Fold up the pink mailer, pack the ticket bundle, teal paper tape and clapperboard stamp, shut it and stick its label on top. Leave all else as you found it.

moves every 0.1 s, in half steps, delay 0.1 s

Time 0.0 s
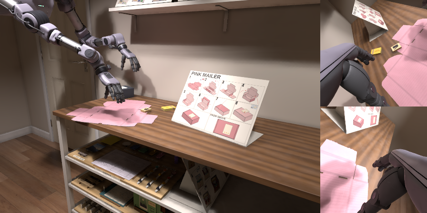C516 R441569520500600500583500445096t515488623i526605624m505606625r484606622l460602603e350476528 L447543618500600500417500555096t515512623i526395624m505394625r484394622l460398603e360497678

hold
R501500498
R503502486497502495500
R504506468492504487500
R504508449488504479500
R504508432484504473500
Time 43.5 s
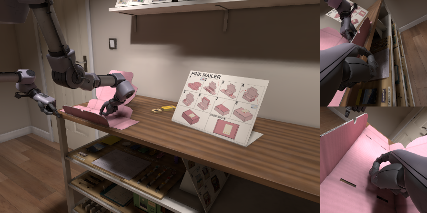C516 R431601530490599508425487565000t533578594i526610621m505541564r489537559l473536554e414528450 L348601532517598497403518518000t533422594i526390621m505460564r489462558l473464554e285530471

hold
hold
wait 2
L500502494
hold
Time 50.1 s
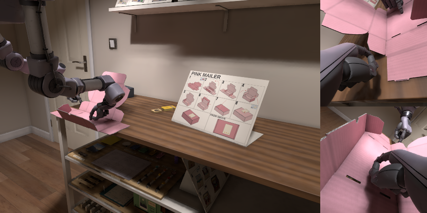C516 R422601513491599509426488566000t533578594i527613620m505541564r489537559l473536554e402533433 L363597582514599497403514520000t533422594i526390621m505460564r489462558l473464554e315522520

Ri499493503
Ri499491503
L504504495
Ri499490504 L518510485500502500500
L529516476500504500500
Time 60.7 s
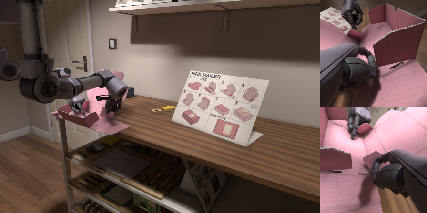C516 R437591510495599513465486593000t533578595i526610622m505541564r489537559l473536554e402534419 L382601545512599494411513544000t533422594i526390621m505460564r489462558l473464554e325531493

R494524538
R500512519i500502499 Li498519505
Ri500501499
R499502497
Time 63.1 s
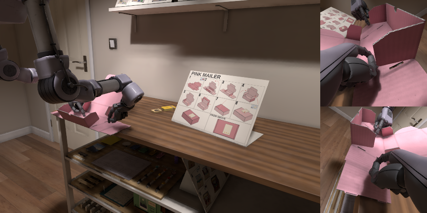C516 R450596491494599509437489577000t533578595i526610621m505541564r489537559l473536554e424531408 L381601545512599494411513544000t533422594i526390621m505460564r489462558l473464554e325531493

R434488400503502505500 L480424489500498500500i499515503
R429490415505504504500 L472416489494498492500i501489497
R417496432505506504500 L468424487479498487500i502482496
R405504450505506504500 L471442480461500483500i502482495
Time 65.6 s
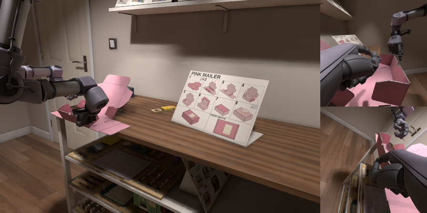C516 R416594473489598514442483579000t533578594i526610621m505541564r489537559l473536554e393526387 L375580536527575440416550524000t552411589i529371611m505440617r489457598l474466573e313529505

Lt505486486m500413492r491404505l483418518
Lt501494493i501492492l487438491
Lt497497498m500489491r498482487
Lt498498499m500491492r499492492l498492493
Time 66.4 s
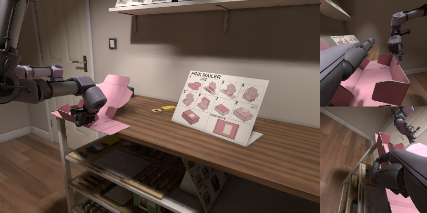C516 R412594472490598514444483581000t533578594i526610621m505541564r489537559l473536554e386526387 L373580536525575439417550527029t556396575i530356597m505347603r480356597l456378586e310529507

B495511489
Lt499500500
Lt498499500
L501500498
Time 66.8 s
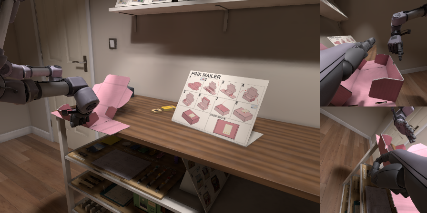C516 R410594471490598514446483582000t533578595i526610621m505541564r489537559l473536554e382526386 L372580535524575439418550528030t558397574i530356597m505347603r480356597l456378585e308529508

Lt500499500
Lt500500499
R500500500 Lt501500500
Lt499500500
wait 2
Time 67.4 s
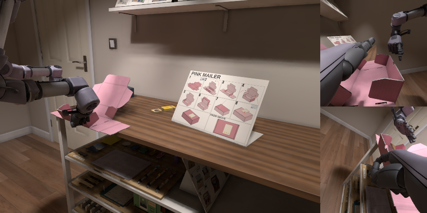C516 R410594471490598514446483582000t533578594i526610621m505541564r489537559l473536554e382526386 L372580535524575439418550528030t557397574i530356597m505347603r480356597l456378585e308529508

R512500515500496500500 L530516516495490503500t498499500
R524502529500494500500 L557532532487482506500
R532500536501494498500 L557538532487484506500
R527500532500494500500 L534540520492490506500
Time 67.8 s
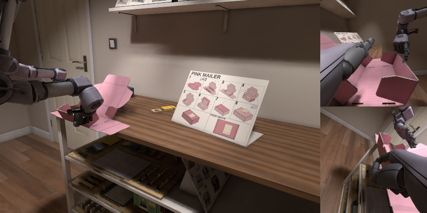C516 R414594476490599514443483580000t533578594i526610621m505541564r489537559l473536554e387529391 L381585540528571436414549517029t555396574i530356597m505347603r480356597l456378585e317525515

R513502517 L509538503
R504500508500498500500 L498528493499500502500
L487522483499502502500
L478518476499504502500
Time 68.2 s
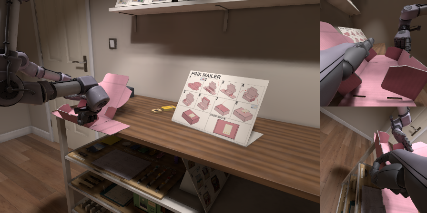C516 R416594478490599514441483579000t533578594i526610621m505541564r489537559l473536554e389530394 L382591540528571435413548515029t555396574i530356597m505347603r480356597l456378585e322522520

L475518468499506502500
R501500498 L474516464497506501500
R505494504 L474518464495506503500
R509486511 L477518467494506504500l500502502
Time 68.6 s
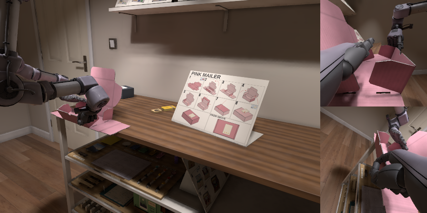C516 R416594478490599514441483579000t533578595i526610621m505541564r489537559l473536554e389530394 L377593535526572436415549520029t555396574i530356597m505347603r480356597l455377584e318525515

R511484516 L485512480
R511486516 L494508492l501502503
R513488519 L497512495501500498500
R513490517 L499518496511498493500
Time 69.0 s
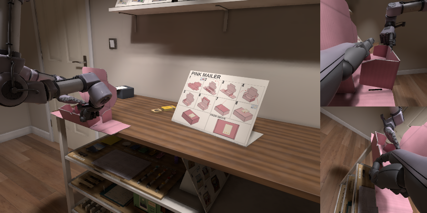C516 R418591482490599514441483579000t533578594i526610622m505541564r489537559l473536554e391531396 L376594533525573436415549522029t555396574i530356597m505347603r480356597l455377584e316526513

R508496509 L499522496515498492500
R503498503 L499522497515498492500l500501501
L499522497515498492500
L499522497518498491500l500502502
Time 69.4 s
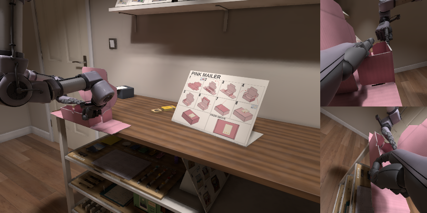C516 R420590484490599514441483579000t533578594i526610622m505541564r489537559l473536554e392531399 L377598534533579448420552528029t555396574i530356597m505347603r480356597l456377585e315528510

L501524496518498491500l501503503
R500502494i500500499 L501522496516498490500
R504510468504500499500 L497516495510498495500
R514516439507502498500 Ll501502502
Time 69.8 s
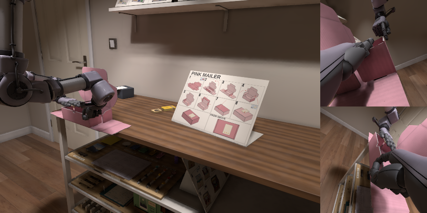C516 R420590484490598514441482579000t533578594i526610621m505541564r489537559l473536554e392531398 L378600536540583460423554535029t554395574i530356597m505347603r480356597l456379586e313529507

R537518422511502499500 L496512488
R562516421515502499500i500500501 Lt503501501
R585518435519502500500
R592518457519504500500 Lt503502501
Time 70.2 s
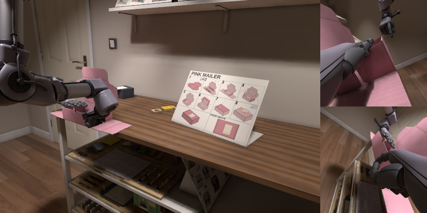C516 R430594469491597523442476578000t533578594i526610621m505541564r489537559l473536554e405525380 L378601536540583461423554535029t554395574i530356597m505347603r480356597l456380587e313529507

R604518473521504501500
R606518480521504501500 Lt504502500l500500501
R607518483520506498500
R598516484519504500500 Lt504501500l500500501
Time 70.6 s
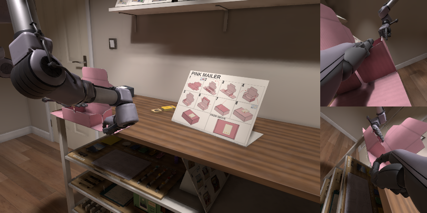C516 R452598464492592538444464575000t533578595i526610622m505541564r489537559l473536554e427518377 L378600536540583461423554535029t554396575i530356597m505347603r480356597l456379587e313529507

R558510490513502500500 Lt504501500l500499499
Lt503501500
R497502497 Ll500499499
Lt503501500
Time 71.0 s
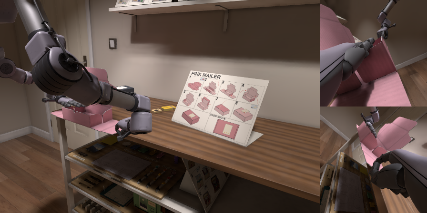C516 R463599463493589545446459573000t533578594i526610622m505541564r489537559l473536554e436516382 L378601536540583461423554535029t555396574i530356597m505347603r480356597l456378585e313529506

hold
Lt503501500l500502502
R497500497 Lt503502500
R496500494
hold
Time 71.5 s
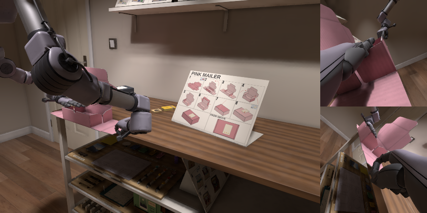C516 R463599463493589545446459573000t533578594i526610622m505541564r489537559l473536554e436516382 L378601536540583461423554535030t557396574i530356597m505347603r480356597l456377584e313529507

Lt500500501l500501502
hold
hold
Lt500501500l500501502
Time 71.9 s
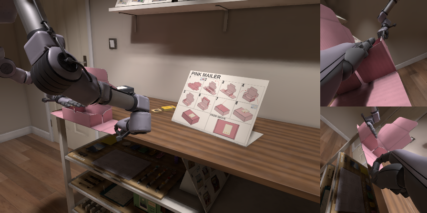C516 R463599463493589545446459573000t533578594i526610622m505541564r489537559l473536554e435516381 L378600536540583461423554535030t557397575i530356597m505347603r480356597l455376584e313529507

Lt502501500l501502503
R500512500 Lt502501500
R501536504500498500500 Lt501500500
R501556511 L493512489498500499500t501500500
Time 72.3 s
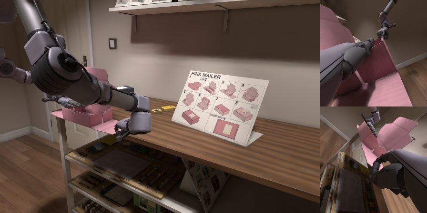C516 R463601463493589545445459573000t533578594i526610622m505541564r489537559l473536554e435518385 L378600536540583461423554535029t555396575i530356597m505347603r480356597l456377585e313529506

R501564515497496501500 L494510492503500497500t502501500
R492542516 L496508494506500496500
R477504520 L497506495506500494500l500502500
R469468517498498499500 L497506495506500494500l500502501
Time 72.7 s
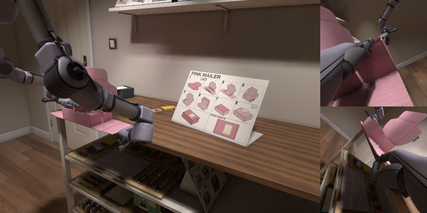C516 R463611467491589544444459572000t533578594i526610622m505541564r489537559l473536554e435523396 L378600536542583464425554537029t554396574i530356597m505347603r480356597l456378586e312529506

R473438518496494501500 Lt502501500l500500498
R484424524491488503500 Lt503501500l500502500
R488420536485482506500 Lt504501500
R488426542480476508500 Ll500501500
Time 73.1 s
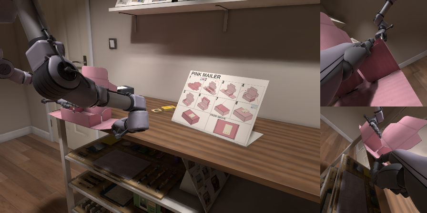C516 R457600471489591540441461571000t533578594i526607623m505541564r489537559l473536554e432521388 L378600536544583466426555539030t556396574i530356597m505347603r480356597l456380586e311530505

R484432547479474508500i500503498 Lt500500501l500498499
R479436550480476504500 Lt499500500l500499500
R474440554481478500500i501505498 Ll500498499
R466448552486484497500i500504499 L497506497497500501500l500500501
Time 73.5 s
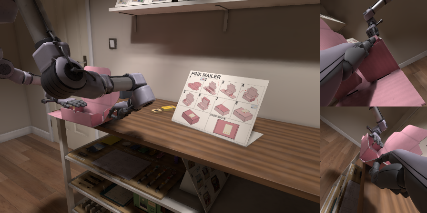C516 R454585479479595524430469564000t533578594i526608622m505541564r489537559l473536554e434523396 L378600536544583466426555539030t559397574i530356597m505347603r480356597l456379585e311530505

R455456546491492495500i500503499 L496506494494500504500t497499500
R444466541495498496500i500502499 L496508492492500506500l500501502
R441476539 L494510492489500507500
R444484541498496499500 L496510494491500508500
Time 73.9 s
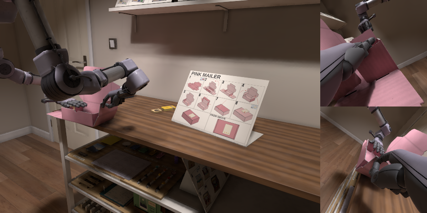C516 R443575490481597515425475561000t533578594i526610621m505541564r489537559l473536554e424529407 L378601535542583463425555537030t556396574i530356597m505347603r480356597l456379585e312529506

R453492539500492500500
R462498538500490500500 L497508495495498503500t499500501
R469508530
R471514524i500501500 L496510494495500503500l500500501
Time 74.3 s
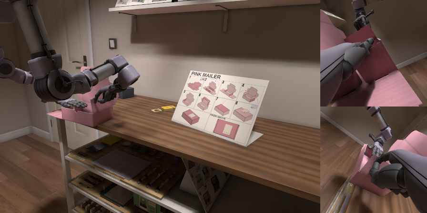C516 R434573497480597514422476558000t533578595i527611621m505541564r489537559l473536554e417532415 L378601535541583462424554536029t554396574i530356597m505347603r480356597l456379586e312529506

R470520520i500501500 Lt501501500
R473526518 Lt502501500l500500501
R476532515 L496510494l500501501
R482528511
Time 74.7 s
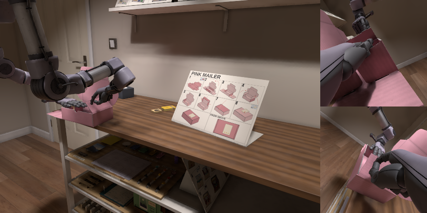C516 R429577502480597514422476557000t533578594i527611621m505541564r489537559l473536554e410533421 L378601535541583462424554536029t552396574i530356597m505347603r480356597l456377585e312529506

R492516506 Lt503501500
Lt503501500
Ri500499500
Ri500499500 Lt503501500
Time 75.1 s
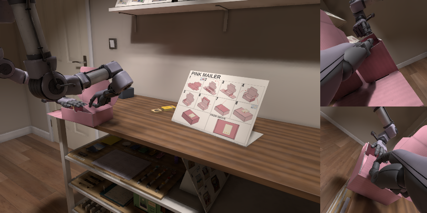C516 R427581504480597514422476557000t533578594i527612621m505541564r489537559l473536554e408533423 L378601535541583462424554536029t553396574i530356597m505347603r480356597l456378586e312529505

Rt500498502i500498501 Lt503501500
Rt499486514m500498510r500499503l500500501 Lt503501500l500500499
Rt495462527i499494503m500507537r501498523l501496512 Ll500499498
Rt488427528i499495503m500536555r499524556l500505538 Ll500499498
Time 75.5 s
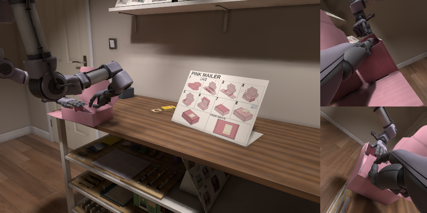C516 R427581504480597514422475557000t532564609i527611621m505538578r489535566l474534557e408533423 L378600535541583462424554536029t555396574i530356597m505347603r480356597l456379587e312529505

Rt486431517i499493504m500559548r496561558l493536552 Lt503501500l500499498
Rt487447502m500552524r495564536l487565536 Ll500499497
Rt493474496i500496502m500529505l488560510 Ll500499496
Rm500517500r498517498l494529496 Ll500498495
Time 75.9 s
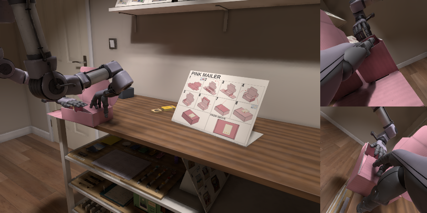C516 R427580504480597514422476557088t517495625i526605625m505591626r485593624l465582610e408533423 L378600535541583462424554536030t557397574i530356597m505347603r480356597l456378586e312529505

Rm500518499r499510498l498511495 Ll500498495
R496502499t499499500m500517498 Ll500499497
Rm500513498
Rr500501500 Ll500501501
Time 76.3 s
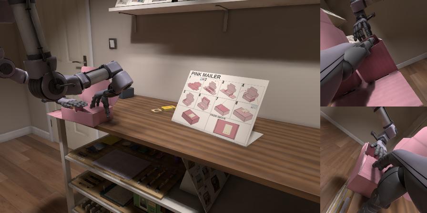C516 R427581504480597514422476557096t515488623i526604625m505611624r484606621l460601604e408533423 L378601535540583461423553535030t556396574i530356597m505347603r480356597l455376580e312529506

Rm500502500 Ll500501502
Rt500502501i500499500m500497501r500499500 Lt501500500l500501503
R499504515504494495500t500505501i500496500m500489501r500495500l501497501
R498506537509484490500t500505501i500495500m500487501r501494500l501497502 Lt500500501l500501503
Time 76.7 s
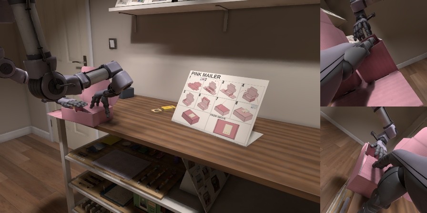C516 R427581504480597514421476557096t515489623i526603625m505614624r484605621l460602603e407533423 L378601535540583461423554535029t557396574i530356597m505347603r480356597l455376582e313529506

R498508544513484485500t500507501i500498500m500490501r501494500
R496512530514492484500m500494500r501494500 Ll501502503
R495516515514498484500i500496499m500494500r501494500l500499501 Lt497499500l500501501
R496514511516500484500t500501500i500495500m500494500r501494500l500498501 Ll500501501
